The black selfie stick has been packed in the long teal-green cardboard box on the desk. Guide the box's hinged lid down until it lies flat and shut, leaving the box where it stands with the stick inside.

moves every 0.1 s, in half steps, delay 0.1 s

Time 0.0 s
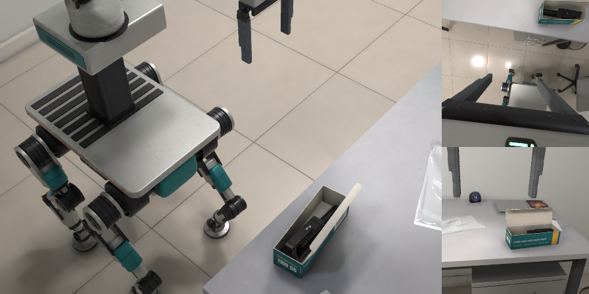C547 R508724531500600500431500428128e436611560

hold
R504504487
R510510463499498498500
R521518431495498495500
R530524400494496492500
R538528380492496492500
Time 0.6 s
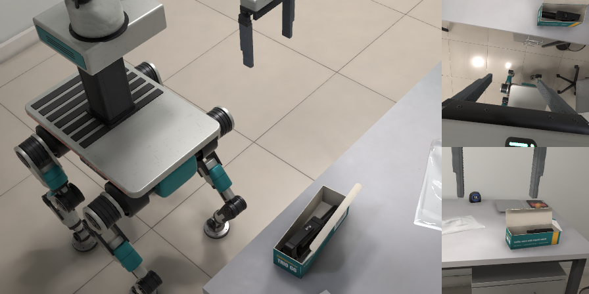C547 R510725525501600499431500427128e439613557

R541532368492496492500
R542534364493496490500
R543534362491496489500
R543532361491496489500
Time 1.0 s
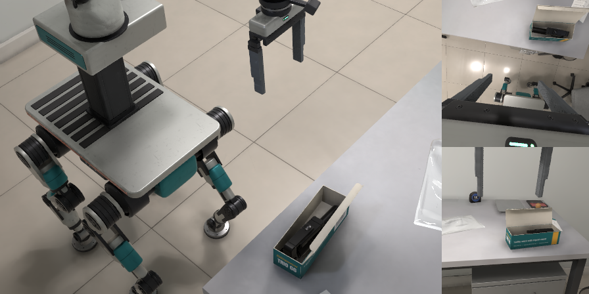C547 R516730505506600495433500426128e446619547

R543532362491496489500
R543532362491496489500
R543534362491496489500
R542532364491496489500
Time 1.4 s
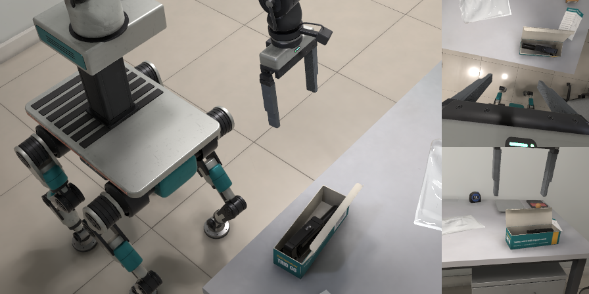C547 R522734487510599492434501424128e450626539

R542532364491496489500
R542532364491496489500
R542532364491496489500
R541532368491496489500
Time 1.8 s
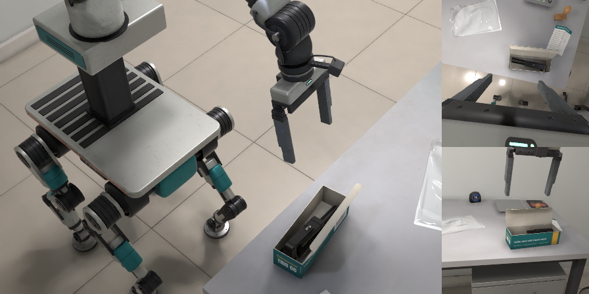C547 R529740463516598487436501423128e456641525

R539530376491496489500
R534526395492496492500
R528520416494498492500
R518514443495498495500
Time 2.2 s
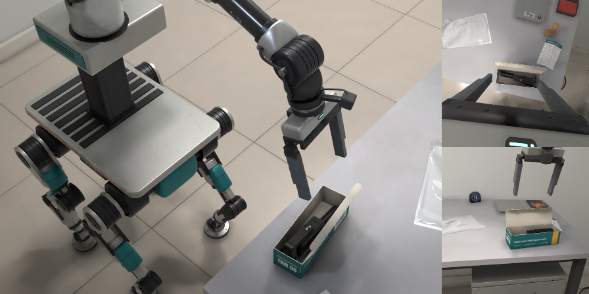C547 R534745444521596484438500421128e459657515

R511508468
hold
hold
R501500498
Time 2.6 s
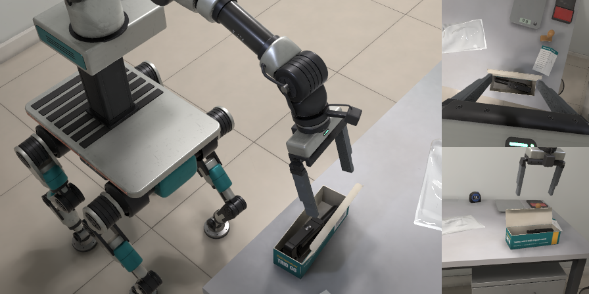C547 R536746439523596483439500421128e459661513

hold
hold
R510510493495500495500
R528528483491498489500
R542550475486498482500
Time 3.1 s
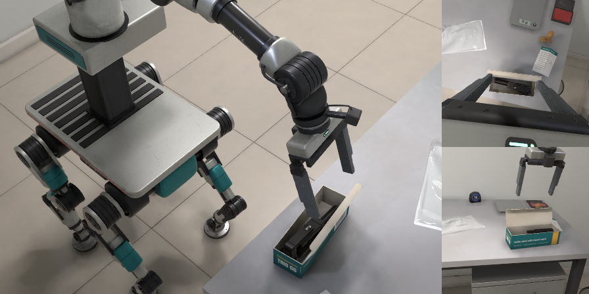C547 R537747437525595481439500421128e459661513

R550566468484496477500
R551572467484498477500
R549570466485498479500
R536568475
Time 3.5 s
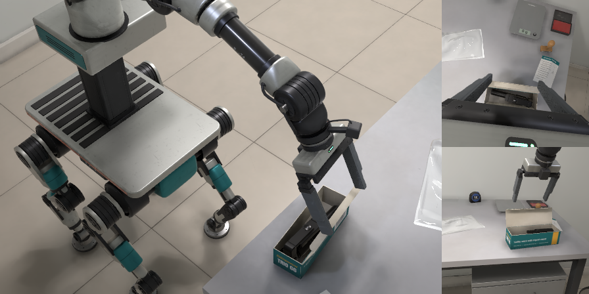C547 R545757432536590474440500420128e460668511

R521564485494500492500
R498546501498500499500
R476522518503500505500
R455502533507500510500
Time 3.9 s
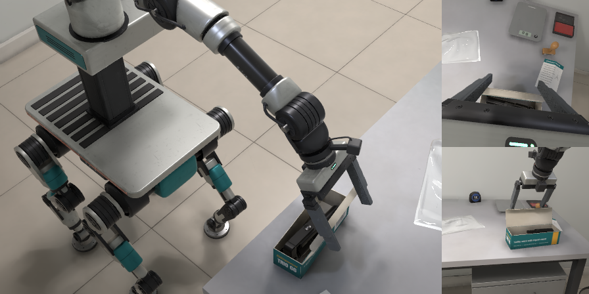C547 R546766431537588472440500420128e461673510

R443490542509500513500
R435500546512500516500
R433512548512500516500
R438528545512500516500
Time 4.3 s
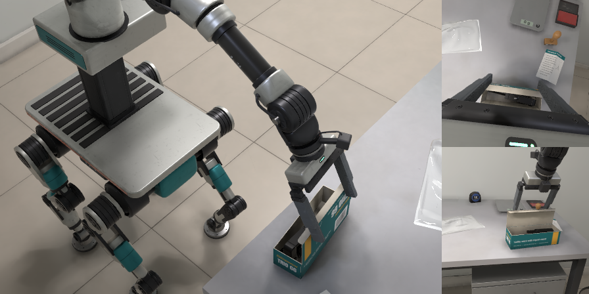C547 R537765438531592477440500420128e459663511

R443542542512500516500
R453550533512500518500
R466554526512500518500
R477550516510500515500
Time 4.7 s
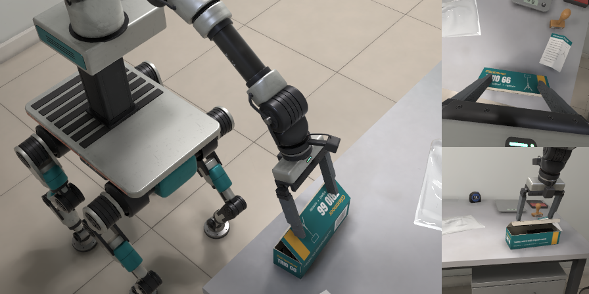C547 R530771443524595482440500420128e458661512

R487542511
R492534506
R497528503
R498520501
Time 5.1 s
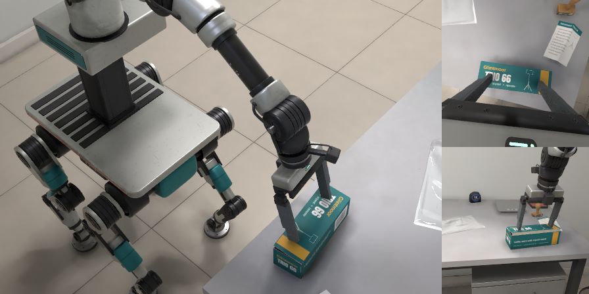C547 R528778445519597485440500420128e460667511

hold
R500506500
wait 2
R500482500
R497456503
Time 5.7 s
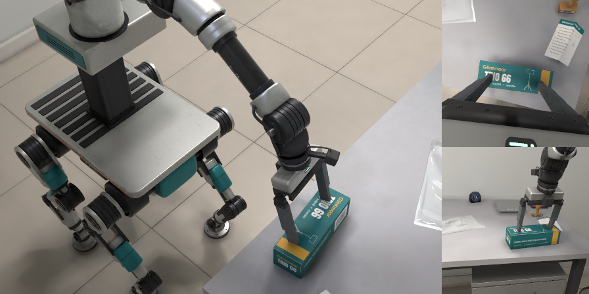C547 R527779445519597486440500420128e460668511

R490418507
R479388515
R466378524
R456382531
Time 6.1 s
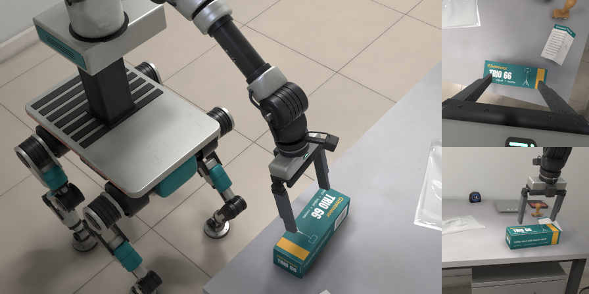C547 R526767447519597485440500420128e458660513

R455404533
R461428528
R474458520
hold
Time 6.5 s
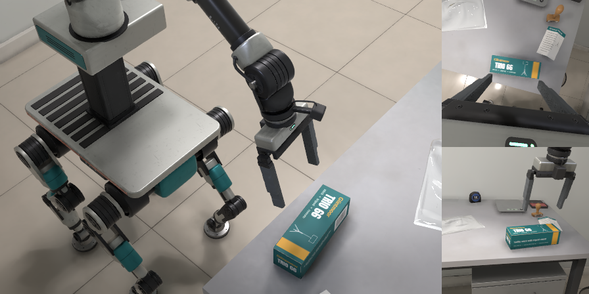C547 R519752452519597485440500420128e451642519

hold
hold
hold
hold
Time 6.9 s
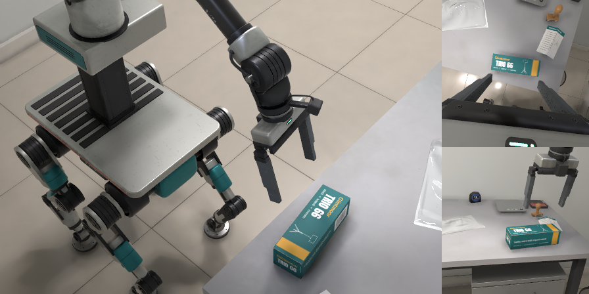C547 R518751452519597485440500420128e450641519

hold
hold
hold
hold
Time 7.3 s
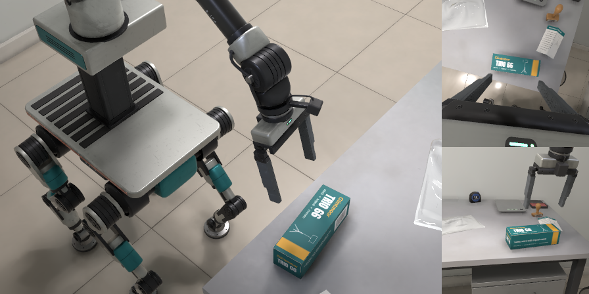C547 R518751452519597485440500420128e450641519

hold
hold
hold
hold
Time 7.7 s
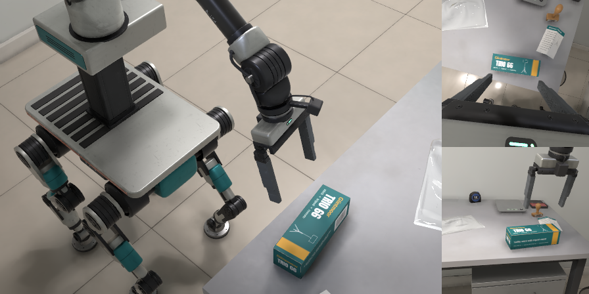C547 R518751452519597485440500420128e450641519

done
